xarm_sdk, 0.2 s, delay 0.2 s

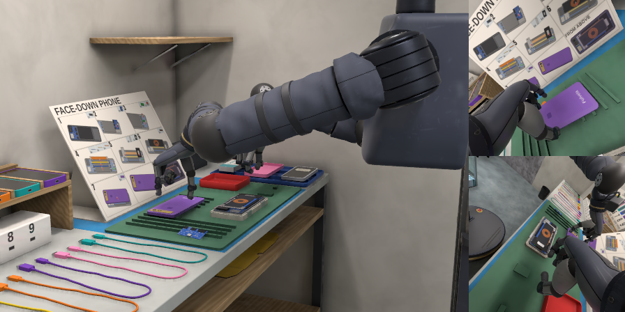R 437 -320 919, 0 0 -100, 14 99 0, 19, tips 16 23 107, 17 71 108, 6 43 74, -10 40 66, -22 39 60. L 586 -124 905, 0 0 -100, -99 14 0, 48, tips 15 -4 123, 15 -90 126, 7 -44 75, -10 -40 66, -21 -39 60. Base. Camera 54 1215 1291, 27 -94 -20, -96 -27 0
right.set_servo_cartesian([437.1, -320.0, 918.6, 179.8, 0.0, 172.1])
right.set_gripper_position(172)
right.move_thumb(16.4, 22.6, 106.5)
right.move_index(17.2, 70.7, 108.0)
right.move_middle(6.1, 43.4, 74.1)
right.move_ring(-9.8, 40.1, 66.1)
right.move_little(-21.5, 39.2, 59.6)
left.set_servo_cartesian([586.4, -123.6, 905.0, -179.9, -0.1, -98.2])
left.set_gripper_position(428)
left.move_thumb(15.2, -3.6, 123.5)
left.move_index(15.2, -90.1, 126.1)
left.move_middle(6.6, -43.7, 74.7)
left.move_ring(-9.8, -40.2, 65.9)
left.move_little(-21.4, -38.8, 59.6)
base.move(0.0, 0.0, 0.0)

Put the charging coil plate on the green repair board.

right.set_servo_cartesian([437.1, -320.0, 918.7, 179.8, 0.0, 172.1])
right.set_gripper_position(170)
right.move_thumb(16.3, 22.4, 106.5)
right.move_index(17.2, 70.8, 107.9)
right.move_middle(6.6, 43.5, 74.2)
right.move_ring(-9.9, 40.1, 66.5)
right.move_little(-20.9, 39.1, 60.0)
left.set_servo_cartesian([550.6, -138.3, 907.0, -180.0, -0.1, -98.2])
left.set_gripper_position(282)
left.move_thumb(15.4, -15.5, 107.8)
left.move_index(15.6, -78.3, 108.6)
left.move_middle(5.8, -43.9, 75.2)
left.move_ring(-9.9, -40.3, 65.6)
left.move_little(-21.2, -38.8, 59.6)
